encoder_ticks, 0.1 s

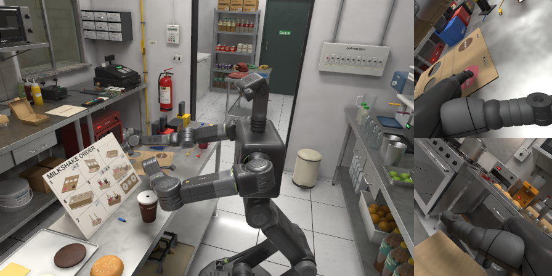R joints 68 17 -38 22 74 -29 -38, 779 -283 881, 38 9 -92, 89 23 39, 0, tips 99 52 83, 20 41 116, 5 45 116, -10 39 69, -20 38 63. L joints 78 7 -93 74 92 -42 -22, 468 -150 870, 1 -9 -100, -12 99 -9, 96, tips 116 7 57, 26 -141 100, 4 -153 102, -17 -145 97, -38 -124 84. Torso joints 304. Base. Camera 221 1055 1709, 0 -91 -42, -100 -1 4
2824,2243,1620,2295,2887,1722,1611,0,99,52,83,20,41,116,5,45,116,-10,39,69,-20,38,63,2932,2131,993,2894,3097,1575,1795,96,116,7,57,26,-141,100,4,-153,102,-17,-145,97,-38,-124,84,304,0,0,2048

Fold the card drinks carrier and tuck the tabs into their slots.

2806,2244,1626,2302,2891,1732,1601,0,99,52,83,20,41,116,5,45,116,-10,39,69,-21,38,63,2919,2118,993,2873,3095,1581,1783,96,115,8,57,26,-141,100,4,-153,102,-17,-145,97,-38,-124,84,304,0,0,2048
